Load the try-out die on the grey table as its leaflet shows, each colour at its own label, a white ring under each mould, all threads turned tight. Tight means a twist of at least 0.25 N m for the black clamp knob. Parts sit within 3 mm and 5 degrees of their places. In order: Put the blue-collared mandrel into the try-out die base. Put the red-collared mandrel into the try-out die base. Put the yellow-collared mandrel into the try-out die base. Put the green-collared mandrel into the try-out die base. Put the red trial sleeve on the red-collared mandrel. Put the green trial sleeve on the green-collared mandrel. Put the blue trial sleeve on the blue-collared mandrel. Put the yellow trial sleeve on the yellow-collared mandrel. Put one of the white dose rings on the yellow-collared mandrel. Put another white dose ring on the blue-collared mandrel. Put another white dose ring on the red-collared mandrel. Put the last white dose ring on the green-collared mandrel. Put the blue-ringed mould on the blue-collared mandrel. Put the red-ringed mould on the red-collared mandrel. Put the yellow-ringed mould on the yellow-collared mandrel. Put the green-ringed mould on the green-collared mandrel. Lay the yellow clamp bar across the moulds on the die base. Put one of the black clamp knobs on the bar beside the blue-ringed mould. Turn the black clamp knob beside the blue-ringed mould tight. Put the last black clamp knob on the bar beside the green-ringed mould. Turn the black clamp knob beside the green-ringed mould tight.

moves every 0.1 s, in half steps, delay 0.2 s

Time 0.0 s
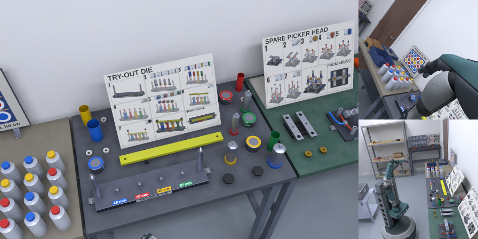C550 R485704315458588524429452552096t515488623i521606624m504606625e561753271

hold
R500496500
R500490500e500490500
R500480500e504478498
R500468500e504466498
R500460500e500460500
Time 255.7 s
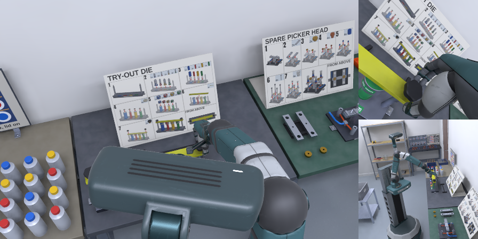C550 R514744424503600501474500596048t514515624i522578625m504578625e540647322

R497500498507478485500
R497500498505486491500
R498500499
hold
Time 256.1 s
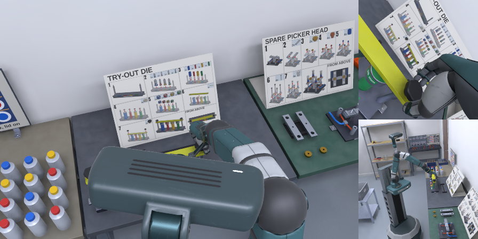C550 R514744424514599506458500591048t514515624i522578625m504578625e540647322

hold
R499498502t501503500i499498500m500499500
Rt501510499i499493499m500497499
Rt501505500i500495500m500495500
Rt500503500i500495500
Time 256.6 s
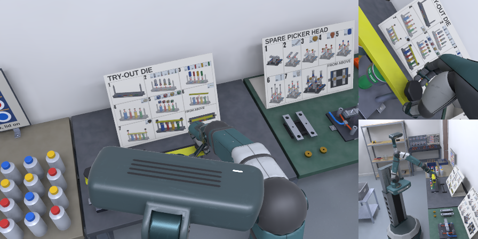C550 R513744424516598508454500589047t515516624i521578625m504578625e540647322

R498500499t500497501i500501501m500496501
Ri500501500m500496500
R500500500m500495500
Rt501510498i500492498m500497499
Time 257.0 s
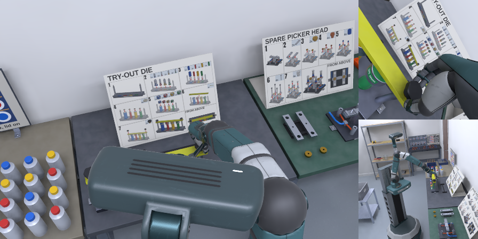C550 R513744424516598508454500589038t515520624i521574626m504573625e540647322

Rt502525494i500483496m500493497
Rt503536488i499476493m500489496
Rt502529491i499481495m500491497
Rt502524493i499483496m500492498
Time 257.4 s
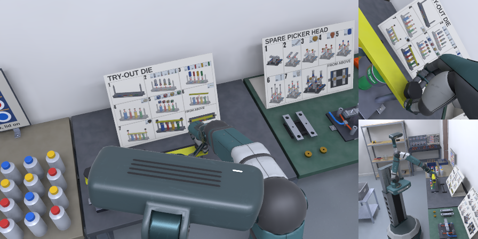C550 R513744424516598508454500589034t515522624i521572625m504570625e540647322

R502500501497510508500
R503500502493522515500
R504500501494526518500t503526492i499482495m501491497
R506500502494526518500t505530490i498480494m501490497
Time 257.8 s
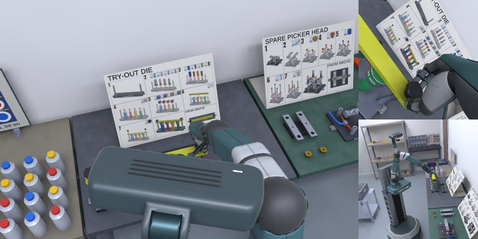C550 R513744424512599506459500591032t514523624i522571625m504570625e540647322

R506500502494528518500t508533488i498478493m501489496
R507500501495528519500t509535487i498477492m500488496
R509500502498528519500t511535487
R510500500498526516500t513535487
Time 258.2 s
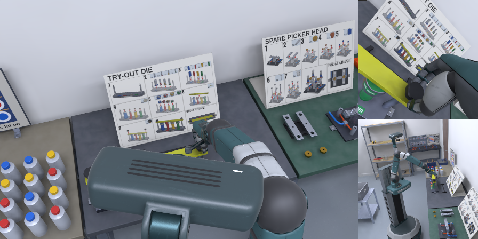C550 R513744424499600500479500598032t509524624i522570625m504570625e540647322

R507500501499516512500
R507500501t516534487
Rt518534487
hold
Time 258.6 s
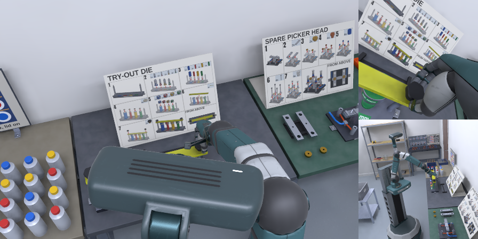C550 R513744424489599499492500600031t506525623i522570625m504571625e540647322

Rt515526492i498483495m500490497
Rt505509499i499494499m500496499
Rt499499500i500501500m500501500
Rt500497500i500503500m500503500
Rt500496500i500505500m500505500
Rt505491500i499508500m500508500
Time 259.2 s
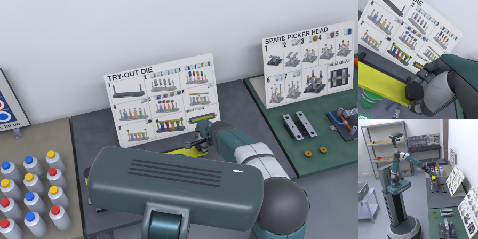C550 R513744424490599499492500600033t506523623i523571625m504572625e541647322

Rt506493501m500504500
Rt506496501i499502500
R500496500t504500501i499499500
R501482498
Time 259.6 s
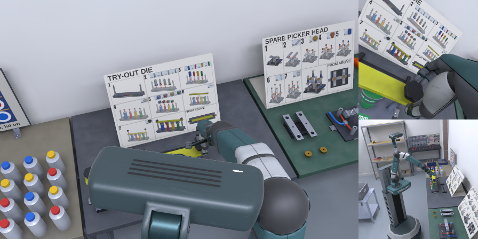C550 R514744424489599499493500600049t511515624i522579625m504579625e541647322

R502466491500500500500t502495500i500506500m500506500
R505446474500498497500t501489500i500511500m500511500
R509430456499494494500
R513428442499490492500
